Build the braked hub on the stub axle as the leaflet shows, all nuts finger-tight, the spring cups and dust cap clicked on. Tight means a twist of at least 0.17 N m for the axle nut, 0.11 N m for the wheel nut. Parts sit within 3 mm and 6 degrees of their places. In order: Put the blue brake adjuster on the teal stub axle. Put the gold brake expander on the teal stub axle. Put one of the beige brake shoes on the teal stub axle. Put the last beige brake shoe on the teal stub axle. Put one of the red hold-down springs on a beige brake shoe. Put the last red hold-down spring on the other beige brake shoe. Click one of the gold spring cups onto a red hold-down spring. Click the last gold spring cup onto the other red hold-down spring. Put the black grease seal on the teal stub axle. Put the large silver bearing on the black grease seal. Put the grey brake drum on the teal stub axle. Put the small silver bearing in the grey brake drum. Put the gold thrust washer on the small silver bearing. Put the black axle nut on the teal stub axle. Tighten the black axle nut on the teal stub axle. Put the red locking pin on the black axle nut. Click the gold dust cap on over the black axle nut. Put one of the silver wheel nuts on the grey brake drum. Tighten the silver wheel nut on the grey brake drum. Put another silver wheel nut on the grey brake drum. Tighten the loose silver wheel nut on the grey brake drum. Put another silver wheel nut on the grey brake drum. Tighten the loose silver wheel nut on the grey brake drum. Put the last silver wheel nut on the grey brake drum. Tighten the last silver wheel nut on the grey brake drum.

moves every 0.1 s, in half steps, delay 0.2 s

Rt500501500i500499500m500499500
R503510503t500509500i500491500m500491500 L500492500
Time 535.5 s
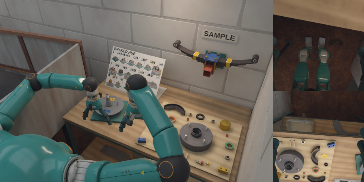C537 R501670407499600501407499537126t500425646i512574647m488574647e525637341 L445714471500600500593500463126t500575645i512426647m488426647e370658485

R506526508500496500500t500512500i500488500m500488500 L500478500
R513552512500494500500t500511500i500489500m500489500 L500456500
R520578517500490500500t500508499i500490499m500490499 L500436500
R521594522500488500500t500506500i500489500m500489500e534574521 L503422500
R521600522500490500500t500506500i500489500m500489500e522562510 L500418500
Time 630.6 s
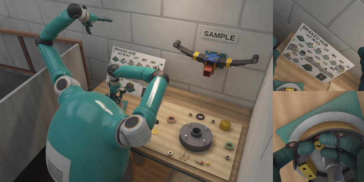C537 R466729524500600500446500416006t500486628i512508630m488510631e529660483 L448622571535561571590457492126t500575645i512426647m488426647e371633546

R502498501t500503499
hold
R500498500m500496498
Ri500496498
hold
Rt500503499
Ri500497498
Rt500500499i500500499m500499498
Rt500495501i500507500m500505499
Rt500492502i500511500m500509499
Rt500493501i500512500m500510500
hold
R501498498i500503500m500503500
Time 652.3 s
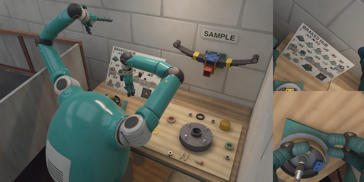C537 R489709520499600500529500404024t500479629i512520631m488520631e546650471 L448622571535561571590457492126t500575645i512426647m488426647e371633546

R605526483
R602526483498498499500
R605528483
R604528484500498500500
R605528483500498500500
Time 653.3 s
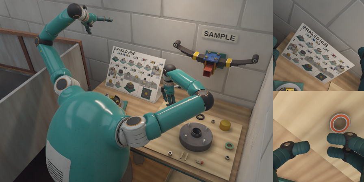C537 R546724511499600500532500405024t500479629i512520631m488520630e573661440 L448622571535561571590457492126t500575645i512426647m488426647e371633546

R602526483500498500500
R603530482500498500500
R602526483
R594524486501498498500
R574518488
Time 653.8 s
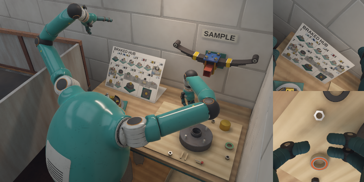C537 R574732506499600500534500406024t500479629i512520631m488520630e577665431 L448622571535561571590457492126t500575645i512426647m488426647e371633546

R549512492
R525506496
R507502500498498499500
hold
R497500501500500500500
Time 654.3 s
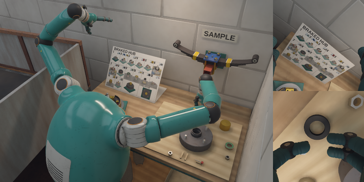C537 R592736503500600500535501406024t500479629i512520631m488520630e577668429 L448622571535561571590457492126t500575645i512426647m488426647e371633546

Rt500496500i500504500m500504500
R502506501t500488501i500513501m500513501
R503512502t500485505i500516505m500515506
R504516505
R504516505i500506503
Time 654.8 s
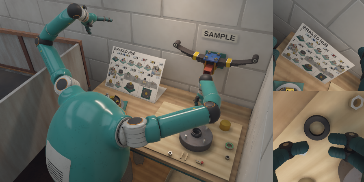C537 R592737503500600500536500407032t500475630i512524631m488524631e577668430 L448622571535561571590457492126t500575645i512426647m488426647e371633546

R505516503m500502501
R503514502
R503516502
R503520502
R502524501
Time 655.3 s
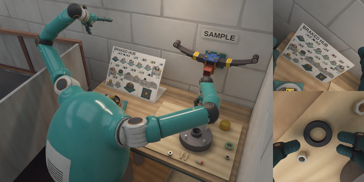C537 R593741504500600500536500407055t500463634i512536636m488536636e577671431 L448622571535561571590457492126t500575645i512426647m488426647e371633546

R499524502
R500516500
hold
hold
hold
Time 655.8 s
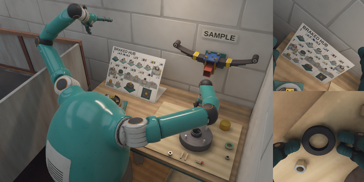C537 R593746504500600500536500407055t500463634i512536636m488536636e576673432 L448622571535561571590457492126t500575645i512426647m488426647e371633546

R500502500t500506495i500495495m500495495
R500506500
R500510500i500496496
R500510500t500501499i500497499m500497499
R500510500t500496504i500499500m500501500
R500510500t500498504i500498499m500499500
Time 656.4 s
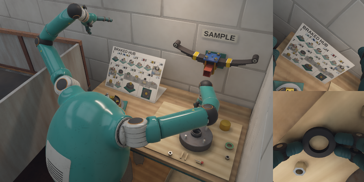C537 R593748504500600500536500407045t500469629i512531631m488531631e576674432 L448622571535561571590457492126t500575645i512426647m488426647e371633546

Rt500500503i500497499
R500512500i500496499m500497499
Rt500502499
hold
hold
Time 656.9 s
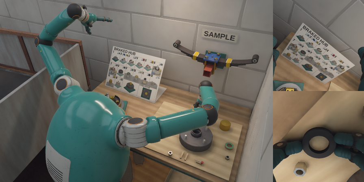C537 R593748504500600501536501407045t500468631i512530630m488530631e576674432 L448622571535561571590457492126t500575645i512426647m488426647e371633546

hold
R500504500
R500498500
R500492500
R500486500
R500482500t500503499i500497500m500499500
